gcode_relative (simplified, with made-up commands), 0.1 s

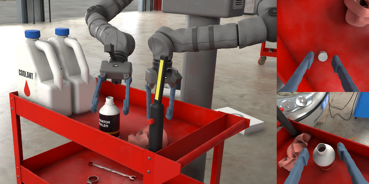R 669 52 791, 66 39 -64, 52 -86 0, 80. L 480 110 725, 0 0 -100, 80 -60 0, 50. Camera 1392 692 1147, -77 -57 -30, -60 80 3

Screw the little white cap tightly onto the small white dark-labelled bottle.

T1 G91 G1 X-0.3 Y-0.4 Z-4.9
T2 G91 G1 X1.0 Y-0.1 Z-2.9 A0.0 B0.0 C0.0 S42.4
